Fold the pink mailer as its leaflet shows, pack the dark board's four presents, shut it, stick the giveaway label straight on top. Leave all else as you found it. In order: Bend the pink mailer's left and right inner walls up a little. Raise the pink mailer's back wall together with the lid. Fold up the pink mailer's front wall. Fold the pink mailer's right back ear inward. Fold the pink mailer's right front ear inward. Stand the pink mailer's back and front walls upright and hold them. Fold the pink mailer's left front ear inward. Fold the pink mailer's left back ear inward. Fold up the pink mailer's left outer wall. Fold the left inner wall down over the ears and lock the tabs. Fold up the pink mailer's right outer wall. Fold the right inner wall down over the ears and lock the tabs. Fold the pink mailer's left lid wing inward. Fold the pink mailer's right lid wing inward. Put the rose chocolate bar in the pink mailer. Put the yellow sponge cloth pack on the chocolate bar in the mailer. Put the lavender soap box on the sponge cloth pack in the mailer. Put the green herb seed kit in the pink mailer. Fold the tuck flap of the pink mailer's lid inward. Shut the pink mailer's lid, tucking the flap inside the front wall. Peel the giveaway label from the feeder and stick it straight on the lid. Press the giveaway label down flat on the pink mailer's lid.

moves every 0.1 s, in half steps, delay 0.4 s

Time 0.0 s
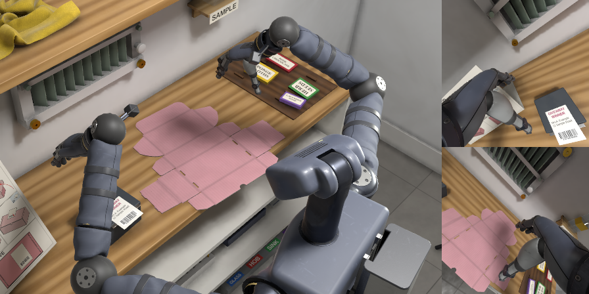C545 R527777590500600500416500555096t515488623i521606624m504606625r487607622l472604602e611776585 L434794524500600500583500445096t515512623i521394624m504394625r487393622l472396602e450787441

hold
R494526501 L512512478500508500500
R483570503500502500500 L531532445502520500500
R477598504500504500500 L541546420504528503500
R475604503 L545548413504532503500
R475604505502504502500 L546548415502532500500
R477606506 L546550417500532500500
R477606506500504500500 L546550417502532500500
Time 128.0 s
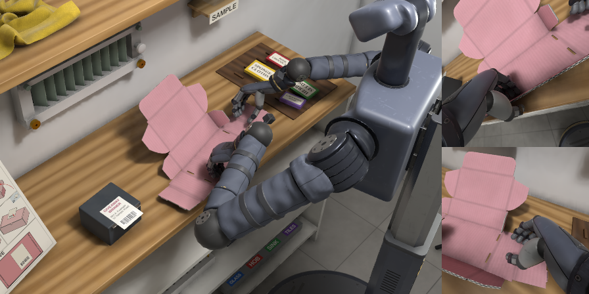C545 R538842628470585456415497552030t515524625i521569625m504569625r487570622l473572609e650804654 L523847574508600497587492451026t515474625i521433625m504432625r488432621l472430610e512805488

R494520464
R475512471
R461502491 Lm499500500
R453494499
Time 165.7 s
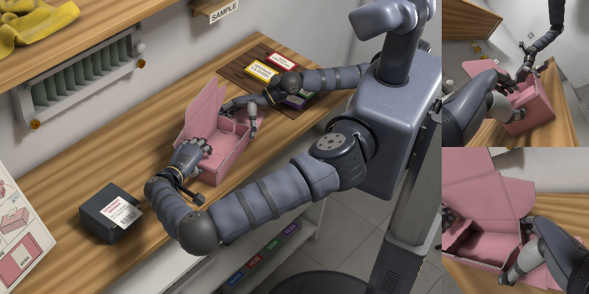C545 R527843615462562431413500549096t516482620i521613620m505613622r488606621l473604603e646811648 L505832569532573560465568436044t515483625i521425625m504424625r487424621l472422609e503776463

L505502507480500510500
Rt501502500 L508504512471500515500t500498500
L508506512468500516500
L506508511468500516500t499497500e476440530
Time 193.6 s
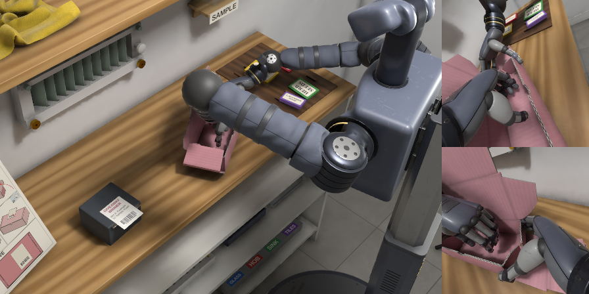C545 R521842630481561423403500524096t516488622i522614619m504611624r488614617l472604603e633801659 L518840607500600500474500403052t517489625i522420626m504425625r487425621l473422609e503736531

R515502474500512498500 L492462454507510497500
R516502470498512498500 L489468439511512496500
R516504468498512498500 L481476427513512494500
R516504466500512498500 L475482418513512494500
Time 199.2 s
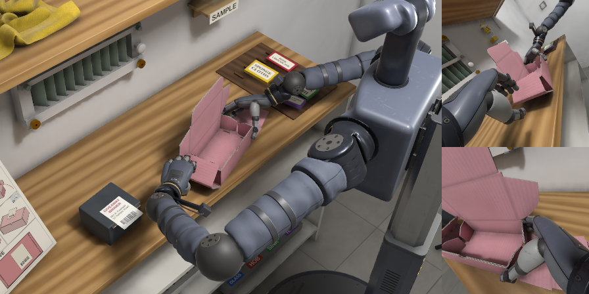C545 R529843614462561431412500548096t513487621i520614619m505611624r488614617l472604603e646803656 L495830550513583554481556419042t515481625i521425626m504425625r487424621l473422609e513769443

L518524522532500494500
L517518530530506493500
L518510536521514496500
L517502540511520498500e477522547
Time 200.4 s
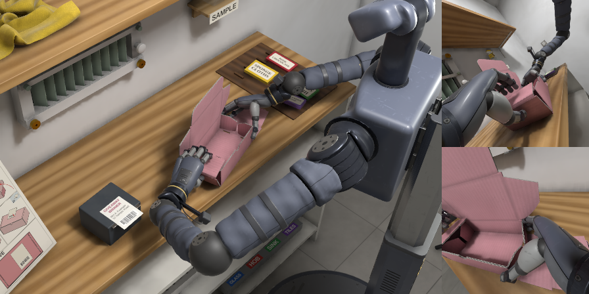C545 R529843615462561431412500548096t512487621i519614619m505611624r488614617l472604603e646803656 L507834567533561572474579445051t515487625i521421626m504421625r487421621l473418609e510786458

Lt500491499
Lt500490499
Rt500512502i500495502m500492501 Lt500497500i500504500m500504500r501504500l500503500
Rt500504501i500498501m500497501 Lt500491500m500502500r501506500l500507500
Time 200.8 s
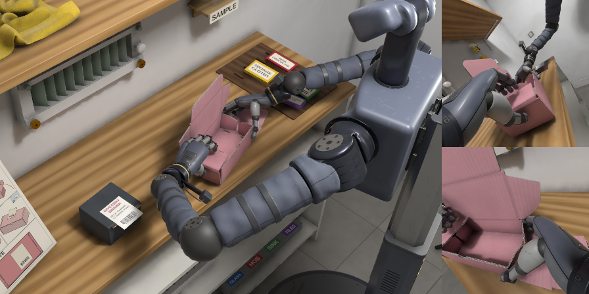C545 R529842615462561431413500548096t512487621i519614618m505612624r488614617l472604603e646803656 L508832571531574560466567434056t515492625i521421626m504421625r487420621l473418609e505779461

Rt500499500i500501500m500501500r500501499 Lr500505500
Rt500497499i500501499m500502499r500502499l500502499
Rm500501499r500500501 L502500500t500491499i500503499m500502500r500504500l499503500
Rr500497502 Lt500492499i500504499m500503500r500504500l499503500
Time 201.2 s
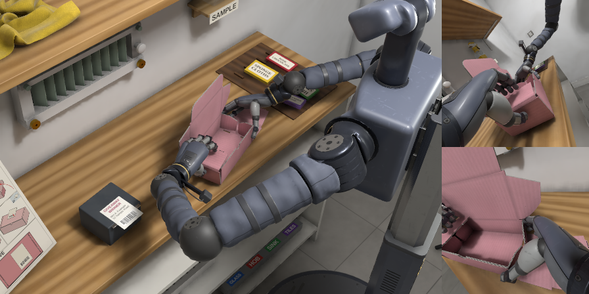C545 R529843615462561431413500548096t512488621i519615618m505612624r488614617l472604603e646803656 L508832571531574560466567434053t515491624i521424626m504423625r488424621l473421609e504778461

Li500504500m500504500r500504500l500504500
R498500500 Lt499499500i500498500m500500501r500496500l500496500
Rt500501500 L500500502498500502500m500499500
R496500501t500502500 L501504506486500508500t499500501r500495500
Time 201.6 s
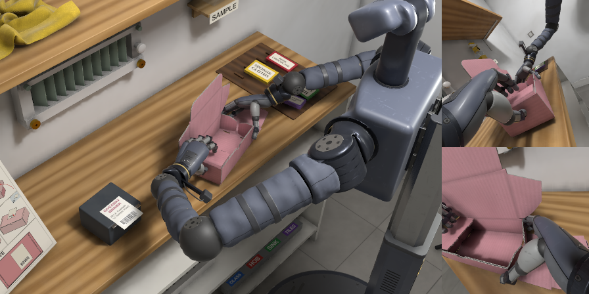C545 R529843615462561431412500548096t512484620i519617617m505614623r488614617l472605602e646803656 L509832571531574560466568435042t516483624i521427625m504425625r488429621l472426609e505779461

R495502503 L504506511475502514500
L504508513468502516500
L504510513468500516500t500497500
R500500500i500499501 L502514511468500516500
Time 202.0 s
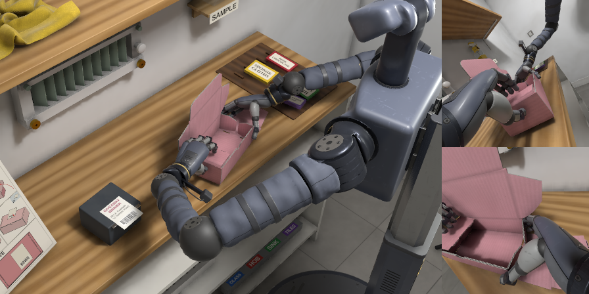C545 R529843614462561431412500548096t512484620i519617616m505614623r488612618l472606601e646803656 L509832571530575559465566434042t515483624i521426625m504425625r487425621l472423609e504778461

Rt499501500 L502516509471500515500t501496499
Ri500498501 L502520509473500513500
Rm500499500 L503522507477500512500
L503516505486500508500t500497500
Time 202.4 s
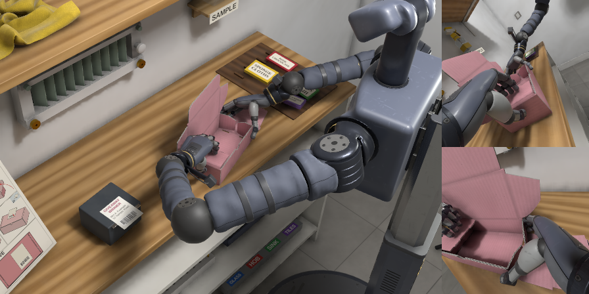C545 R528843615462561431412500548096t512485620i519617616m505614623r488612618l472606601e645803656 L509835573521589540458545421044t514484625i521425625m504425625r487424621l472423609e500769466

Ri500498501
hold
hold
L500510498493498503500t500499500i500504500m500505500r500505500l500504500
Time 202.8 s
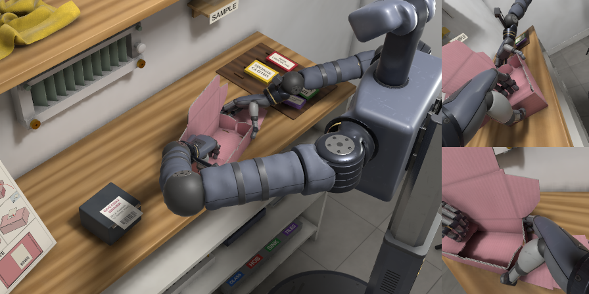C545 R528843615462561431412500548096t512485620i519617617m505614623r488612618l472606601e645803656 L509839574512597523455526415042t515482624i521425625m504425625r487424621l472423609e495759475

L501520496486498508500t501500500
Ri500497501 L498522498482498509500t500501500r500505500l500504500
Rt501500501 L498524498480498510500i500503500m500499500r500505500l500505500
Rm500499500 L498522498482500511500i500503500r500505500l500505500
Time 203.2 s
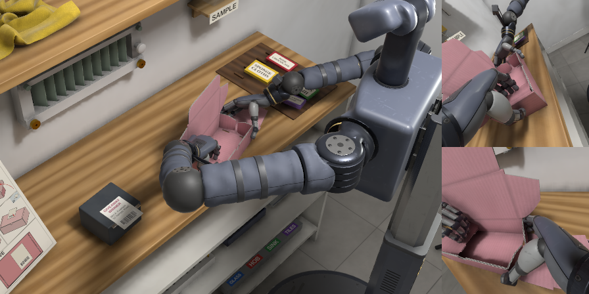C545 R528843615462561431412500548096t512485620i519617617m505614623r488612618l472606601e645803656 L509839574511597522455525414042t515482624i521425625m504425625r487424621l472423609e495758477

L497520495484500509500i500503500r500505500l500505500
Ri500499501 L497514493487500506500t500492499i500501500m500502500r500501500l500502500
L497508493489500504500t500491499i500501500m500503500r500501500
Rt500503501i500499501 L497502495t501491499i500502500m500504500r500501500l500501500
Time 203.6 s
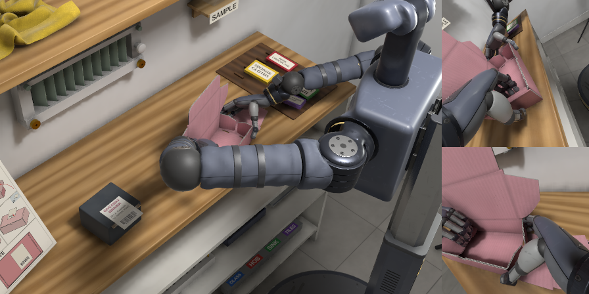C545 R528843615462561431412500548096t512484620i519616617m505614623r488612618l472606601e645803656 L509844573504600509455510411038t515482624i521430625m504429625r487431621l472429609e494751485

L498498498498500502500t501492499i500504500m500504500l500502500
Ri500499500 L499496496t501493498i500505499m500504499l500503500
Lt500492499i500506499m500504499r500502500l500503500
Rt500503500m500500501 L498496498t500493498i500506498m500504499l500503500
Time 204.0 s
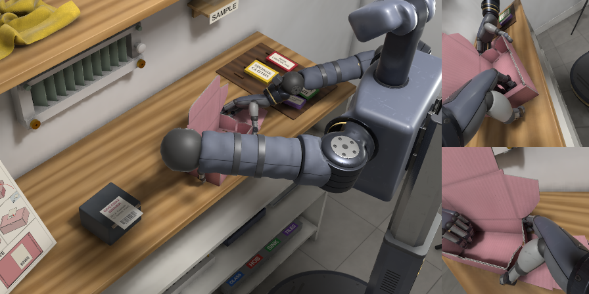C545 R528843615462561431412500548096t512483620i519616617m505614623r488612618l472606601e645803656 L508847571500600500454500411030t515475624i521432625m504430625r487434622l472432609e493745493

Ri499500500 Lt500493499i500506499m500504500r500502500l500503500
Rt499503500 L500496500t501492498i500506499m500504500r500502499l500503500
Lt501492498i500505499r500502499
Rm500499500 L500502500t501490497i500506498m500504499l500503500
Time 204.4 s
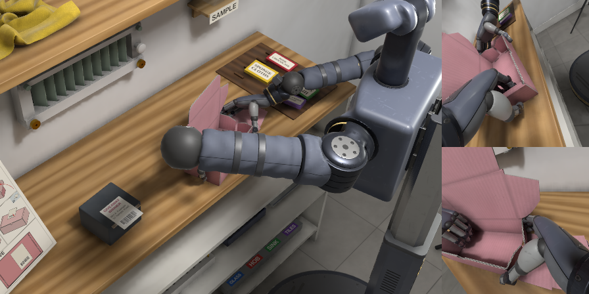C545 R528843615462561431412500548096t513484620i519616617m505614623r488612618l472606601e645803656 L508847571500600499454499411018t516468623i521436625m504435624r487435622l472435609e493744493

L500506500t501489497i500506499m500504499
L500508502t501489496l500502500
Rt501500500i500498501 L502506502t501488496i499506498m500503499l500502500
Rt501500501m501499500 Lt501486495i499508497m500504499r500501500l500502500
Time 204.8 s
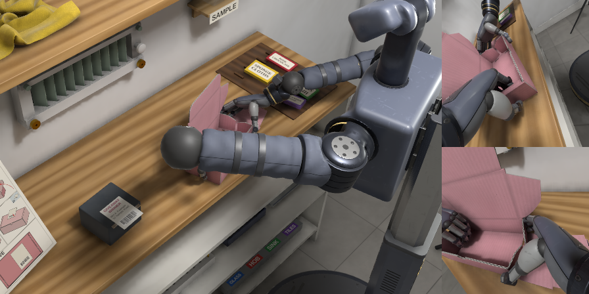C545 R528843615462561431412500548096t512486620i518617616m505615623r488612618l472606601e645803656 L508846570500600499454499411010t516464622i521441624m504439624r487438621l472438609e493743493

Rm501498500 Lt501485495l500502500
Rt501500501 Lt502484494i500508498m500504499
Ri501498502 Lt502482493i500509497m500505498r500501500l500502500
Rt501498499i501502498m501503496r500504497l500504497 Lt502481492i500510497m500506498
Rt505490494i502508494m501508492r500509495l500513490 Lt502480492i500511496r500502500l500502499
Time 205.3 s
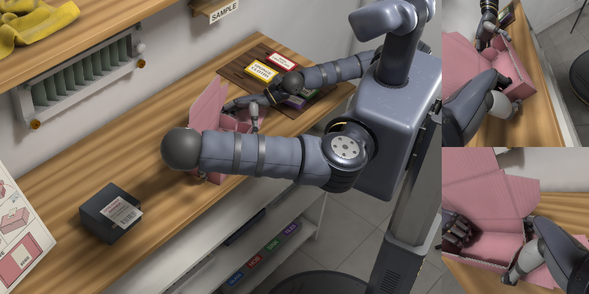C545 R528843615462561431412500548096t511485620i518617616m505614623r488612618l472606601e645803656 L507847570500600500454499411005t516462622i520443624m504442624r487438621l473442609e493744493

Rt504488493i503509493m500509491r500509495 Lt502478491i499511496m501507498l500502499
Rt501491494i503509494m499506496 Lt502477490i499513495
R501498504t500497498i502506496m499501500 Lt502476490i499514495m501508497r500502500l501501500
R514492523504498499500 Lt503475488i499515494m500509496
R526486546507496495500
R532484555509496496500i500498501 Lt503474487i499516493r501503499l500502499
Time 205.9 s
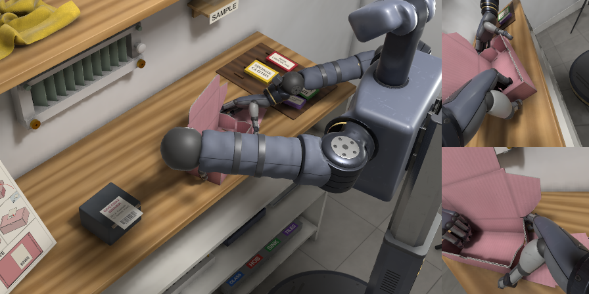C545 R528843615462561431412500548096t515475616i520624612m505621616r488620614l472614595e645803656 L508847571500600500454500411004t516462622i521443624m504443624r487440621l472443609e493744493

R530480556511496496500i499494504 Lt503473486m501510495
R513454549520490500500i499492506
R492424541534484504500i499494505 Lt503471485i500518492
R489410526541480508500
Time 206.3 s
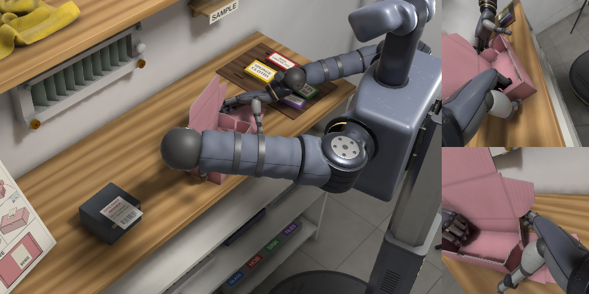C545 R532841621464564432412500547096t515472614i522630608m504622616r488621613l472617592e648794662 L508847571500600500454500411004t516461622i520443625m503443625r487442621l473443609e493744493

R496412511545478510500 Lt504469484i499519492m501511495
R505424495545476510500
R512436482543476510500e500464512 Lt504468482i500520491m501512494
R518454467541474510500e500474508 L498504500t505467482i503521491
